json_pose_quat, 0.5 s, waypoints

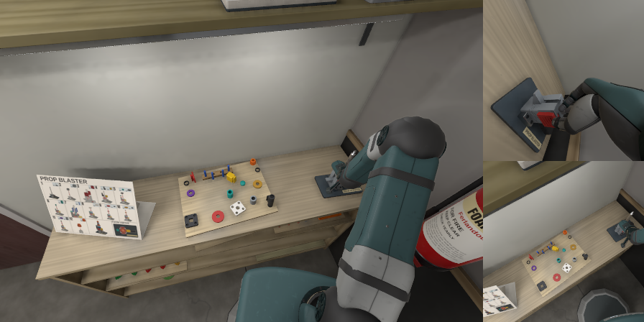R 635 -158 136, 20 -47 -86, 95 32 4, 7, tips 15 31 124, 15 63 125, 7 44 69. Base. Head 11 51. Camera 15 187 927, 61 12 -78, 19 -98 0
{"arm": {"position": [0.635, -0.158, 0.136], "rotation": [0.226, 0.568, 0.779, -0.137], "gripper": 0.007, "thumb": [0.015, 0.031, 0.124], "index": [0.015, 0.063, 0.125], "middle": [0.007, 0.044, 0.069]}, "base": [0.000, 0.000, 0.000], "head": [0.189, 0.895]}

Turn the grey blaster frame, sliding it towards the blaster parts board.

{"arm": {"position": [0.633, -0.148, 0.147], "rotation": [0.225, 0.567, 0.780, -0.138], "thumb": [0.015, 0.032, 0.124], "middle": [0.007, 0.043, 0.072]}, "head": [0.178, 0.893]}
